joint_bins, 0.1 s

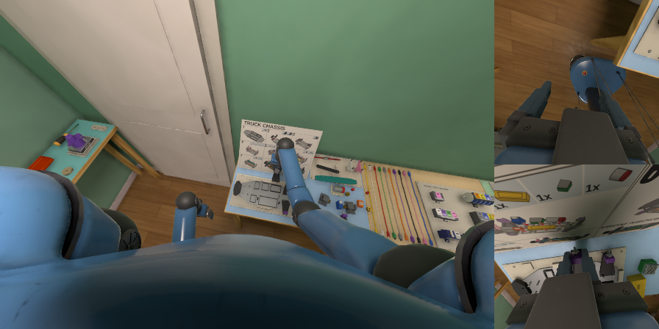R joints -12 22 69 0 -90 16, 555 -116 899, 0 0 -100, -7 -100 0, 21. L joints 11 -29 122 0 -93 -11, 256 250 904, 0 0 -100, 0 -100 0, 94. Torso joints 818. Base. Camera 97 7 1727, 49 5 -87, 11 -99 0

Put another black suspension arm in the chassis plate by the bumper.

117 132 121 128 131 139 0 128 128 128 128 128 128 255 128 128 128 128
